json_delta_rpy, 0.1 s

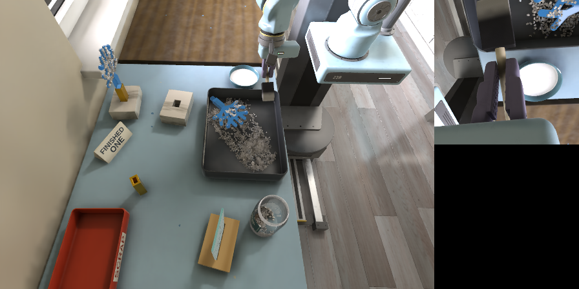R 325 -357 124, 24 2 -97, 10 -99 0, 9. Base. Camera 865 -498 614, -51 0 -86, -2 100 1

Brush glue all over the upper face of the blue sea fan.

{"arm": {"position": {"x": -21.9, "y": -10.8, "z": 0.8}, "rotation": {"roll": 0.0, "pitch": 0.3, "yaw": 2.5}, "grip": 0.00}}
